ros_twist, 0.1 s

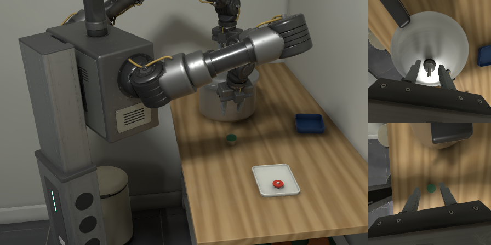R 439 -160 949, 12 32 -94, 94 -34 0, 48. L 601 42 1041, 0 0 -100, 32 -95 0, 45. Base. Camera -587 -1302 1702, 52 72 -46, 80 -60 -4

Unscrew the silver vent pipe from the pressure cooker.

right_twist: {linear: {x: 0.030, y: 0.028, z: 0.230}, angular: {x: 0.03, y: 0.00, z: -0.34}}
right_gripper: {position: 0.048}
left_twist: {linear: {x: 0.000, y: 0.000, z: 0.000}, angular: {x: 0.01, y: 0.03, z: 0.00}}
left_gripper: {position: 0.005}
cmd_vel: {linear: {x: 0.000, y: 0.000}, angular: {z: 0.00}}
